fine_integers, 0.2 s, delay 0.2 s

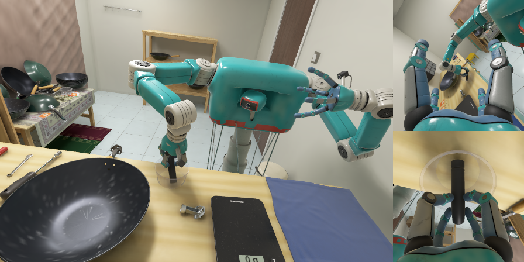R 449 -339 66, -26 -11 -96, -38 -90 21, 30, tips 0 -21 121, 21 0 122, 0 22 122, -23 0 122. L 378 55 338, -23 -97 -7, -97 23 -4, 126, tips 0 73 123, 73 0 123, 0 -73 123, -73 0 123. Camera 1000 -269 498, -88 1 -48, -6 99 12
44891,-33854,6583,28858,-6218,-3536,2972,0,-2071,12122,2116,0,12187,0,2241,12217,-2310,0,12239,37837,5545,33759,10571,-13927,10362,12610,0,7274,12311,7281,0,12307,0,-7281,12307,-7281,0,12307

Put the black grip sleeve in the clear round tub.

44971,-33848,6591,28856,-6236,-3529,3949,0,-2662,12228,2687,0,12291,0,2723,12246,-2794,0,12268,37837,5546,33768,10564,-13934,10369,12610,0,7274,12311,7282,0,12307,0,-7282,12307,-7282,0,12307
